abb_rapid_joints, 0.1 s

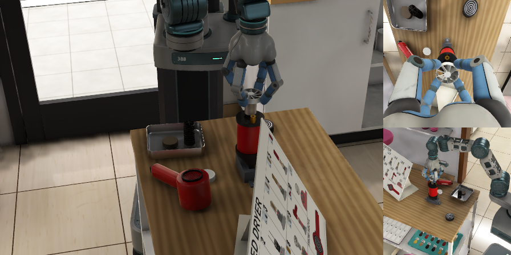R joints 1 -23 27 75 0 77 -36, 635 160 226, 0 0 -100, 54 84 0, 47, tips 0 -32 157, 33 0 157, 0 34 157, -33 0 157. Torso joints 587. Base. Camera 1844 56 901, -84 -2 -53, -1 100 -3
MoveAbsJ [0.9,-22.6,27.4,75.3,0.0,77.2,-35.6], vmax, fine, tool0;
g_MoveTo 47.1;
Set_thumb [0.0,-32.2,156.7];
Set_index [33.2,0.0,156.8];
Set_middle [0.0,33.9,157.0];
Set_ring [-33.0,0.0,157.0];
Set_torso [587.3];
Set_base [0.0,0.0,0.0];

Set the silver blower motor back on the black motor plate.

MoveAbsJ [1.2,-23.0,27.9,76.9,0.0,75.1,-35.5], vmax, fine, tool0;
g_MoveTo 32.6;
Set_thumb [0.0,-18.1,151.3];
Set_index [12.8,0.0,148.2];
Set_middle [0.0,12.7,148.5];
Set_ring [-12.0,0.0,147.7];
